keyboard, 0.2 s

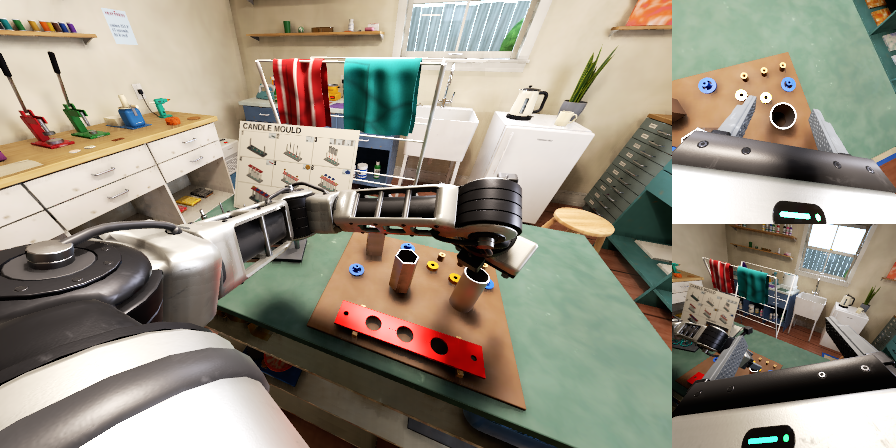R 354 3 74, -1 7 100, 91 -40 4, 110. L 273 307 297, 49 78 40, 63 1 -78, 75. Base. Head 41 38. Camera 460, 0 61 79, 100 0 0

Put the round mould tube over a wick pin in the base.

L> d4 f8 s2 e1
